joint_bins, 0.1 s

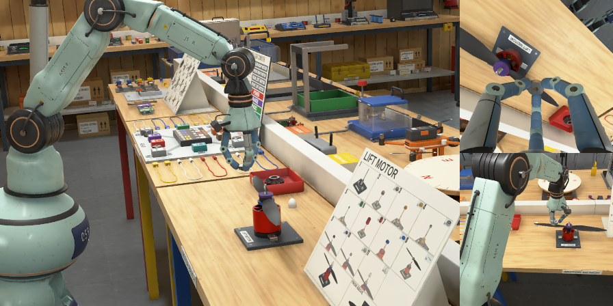R joints 9 27 88 1 60 -119, 524 -84 176, -1 1 -100, -33 94 1, 22, tips 0 -19 146, 16 9 147, -17 10 146. Torso joints 292. Base. Camera 602 -1868 662, -6 97 -25, 100 5 -6

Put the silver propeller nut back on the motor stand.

133 137 112 129 135 118 12 128 128 128 128 128 128 128 128 128 128 128 128 128
